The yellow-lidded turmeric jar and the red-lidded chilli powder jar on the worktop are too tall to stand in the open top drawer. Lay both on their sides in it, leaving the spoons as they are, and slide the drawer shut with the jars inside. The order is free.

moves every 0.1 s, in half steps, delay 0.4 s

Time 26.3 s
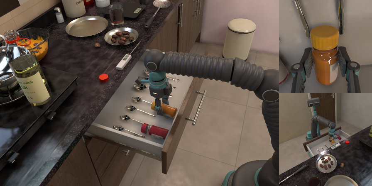C543 R506689425512599493551500586042e590640398

R500508500
R500508500
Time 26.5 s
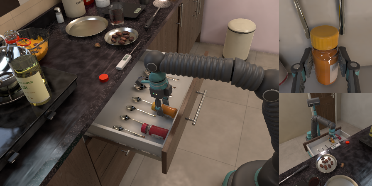C543 R506690425512599493551500586042e590640398

R500498500
hold
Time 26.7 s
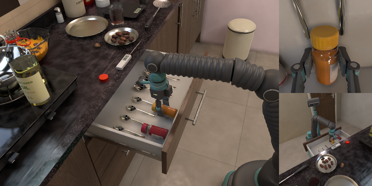C543 R506691425512599493551500586042e591640398

hold
hold
